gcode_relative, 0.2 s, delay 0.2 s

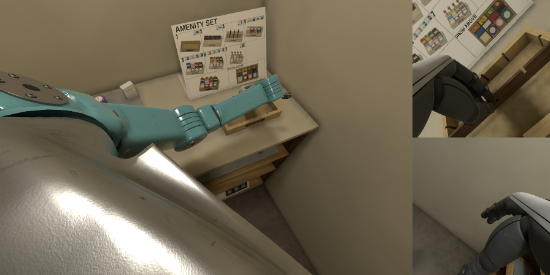R 139 -321 733, 0 -1 -100, 88 -48 0, 96, tips 15 -12 123, 21 106 124, 4 106 125. L 574 246 905, 0 2 -100, -51 -86 -2, 0, tips 16 -39 124, 24 -54 125, 5 -52 125. Base. Head 40 58. Camera 86 44 1471, 40 34 -85, 65 -76 0

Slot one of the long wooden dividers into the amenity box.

T2 G91 G1 X0.1 Y-0.1 Z-4.1
